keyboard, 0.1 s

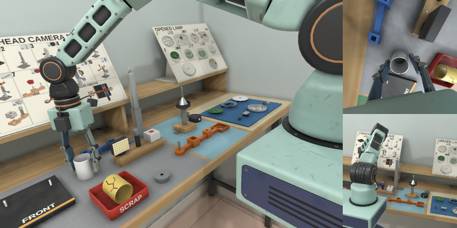R -291 338 554, 0 100 -1, 98 0 -19, 65. Base. Camera 1227, -3 35 94, 100 9 0

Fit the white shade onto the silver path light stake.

> x15
